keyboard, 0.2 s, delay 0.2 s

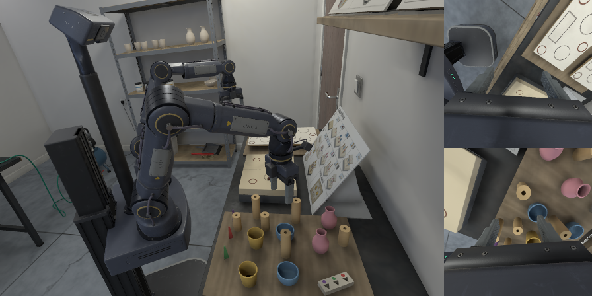R 130 494 631, 0 100 0, 38 0 -93, 70. L 8 407 1205, 3 99 -10, 96 0 27, 90. Base. Camera 644, -5 45 89, 99 12 0

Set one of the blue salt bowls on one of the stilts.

R> a1 f39 s8
